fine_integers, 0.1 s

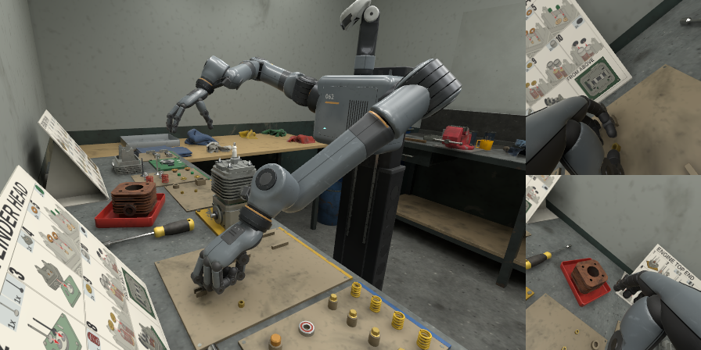R 526 -330 232, -2 0 -100, 99 -10 -2, 96, tips 17 -21 118, 30 113 120, 6 114 121, -19 114 117. L 728 181 5, 0 -1 -100, -100 6 0, 7, tips 17 -30 108, 25 -63 108, 6 -44 75, -13 -40 67. Base. Camera 977 584 379, -62 -73 -29, -77 64 4
52594,-32992,23201,-23172,-20940,250,9600,1709,-2061,11784,2983,11298,11967,560,11448,12056,-1873,11420,11677,72757,18100,528,21468,-22888,56,665,1696,-3017,10759,2543,-6309,10848,560,-4356,7468,-1308,-4000,6668,0,0,0

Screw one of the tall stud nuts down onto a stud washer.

52627,-32999,23182,-23171,-20939,255,9600,1703,-2040,11794,2995,11292,11970,560,11473,12079,-1840,11441,11670,72694,18163,-88,21464,-22876,18,672,1702,-3019,10755,2496,-6315,10863,560,-4359,7482,-1316,-4003,6619,-2,-2,0
